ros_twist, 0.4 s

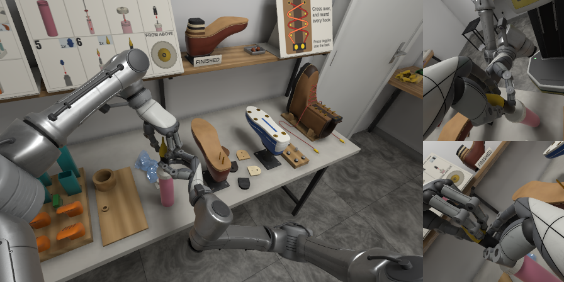R 626 8 218, 76 64 -4, 64 -77 -1, 20, tips 15 30 134, 25 67 136, 6 66 135, -12 66 131. L 630 13 257, 0 -1 -100, 74 68 0, 19, tips 16 -33 134, 25 -67 135, 6 -68 135, -11 -46 60. Base. Camera 176 118 713, 64 -37 -67, -44 -89 7

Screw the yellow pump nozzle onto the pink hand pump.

right_twist: {linear: {x: 0.000, y: -0.002, z: 0.000}, angular: {x: 0.00, y: 0.00, z: 0.00}}
right_gripper: {position: 0.005}
right_thumb: {thumb_x: 0.000, thumb_y: 0.000, thumb_z: 0.000}
right_index: {index_x: 0.000, index_y: 0.000, index_z: 0.000}
right_middle: {middle_x: 0.000, middle_y: 0.000, middle_z: 0.000}
right_ring: {ring_x: 0.000, ring_y: 0.000, ring_z: 0.000}
left_twist: {linear: {x: 0.002, y: -0.002, z: 0.001}, angular: {x: -0.01, y: 0.01, z: -0.40}}
left_gripper: {position: 0.003}
left_thumb: {thumb_x: 0.000, thumb_y: 0.000, thumb_z: 0.000}
left_index: {index_x: 0.000, index_y: 0.000, index_z: 0.000}
left_middle: {middle_x: 0.000, middle_y: 0.000, middle_z: 0.000}
left_ring: {ring_x: 0.000, ring_y: 0.000, ring_z: 0.000}
cmd_vel: {linear: {x: 0.000, y: 0.000}, angular: {z: 0.000}}
